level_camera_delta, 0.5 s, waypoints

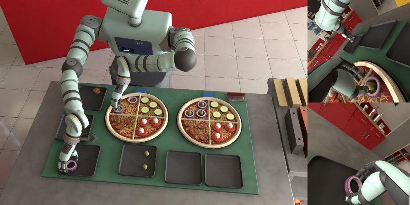R -346 1109 634, 0 100 0, -58 0 -82, 44, tips 13 11 105, 18 67 105, 4 67 106. L -172 1079 928, 0 100 0, 35 0 94, 20, tips 13 -23 104, 18 -56 105, 3 -55 105. Base. Camera 1140, 0 75 66, 100 1 0

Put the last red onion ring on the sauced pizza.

R533464546501477500484t500504500i500497500m500499500 L544482398500500500506t500503500i500497500m500497500 B500500500
